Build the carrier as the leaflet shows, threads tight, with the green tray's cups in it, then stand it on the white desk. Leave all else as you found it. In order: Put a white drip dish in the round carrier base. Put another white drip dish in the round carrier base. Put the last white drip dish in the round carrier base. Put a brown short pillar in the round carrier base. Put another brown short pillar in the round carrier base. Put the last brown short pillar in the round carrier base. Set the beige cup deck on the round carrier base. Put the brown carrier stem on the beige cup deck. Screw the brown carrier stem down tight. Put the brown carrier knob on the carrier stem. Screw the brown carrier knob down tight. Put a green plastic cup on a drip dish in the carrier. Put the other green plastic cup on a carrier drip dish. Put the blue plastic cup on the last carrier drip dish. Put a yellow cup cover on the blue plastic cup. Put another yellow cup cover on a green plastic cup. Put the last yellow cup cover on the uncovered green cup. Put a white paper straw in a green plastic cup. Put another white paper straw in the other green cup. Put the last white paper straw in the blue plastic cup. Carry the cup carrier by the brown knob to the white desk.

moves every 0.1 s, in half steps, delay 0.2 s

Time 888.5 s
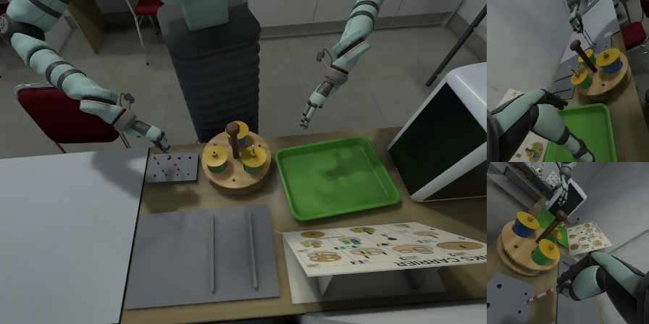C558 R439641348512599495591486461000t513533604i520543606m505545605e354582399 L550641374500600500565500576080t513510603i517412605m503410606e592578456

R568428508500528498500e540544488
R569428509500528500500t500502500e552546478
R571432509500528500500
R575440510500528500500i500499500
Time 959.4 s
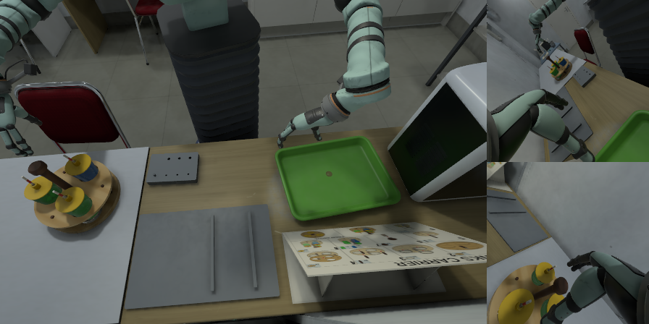C558 R361617340500600500516500401081t513489603i520589604m506589605e345579435 L534624338500600500599500511080t513510603i517412605m503410606e566570409

done
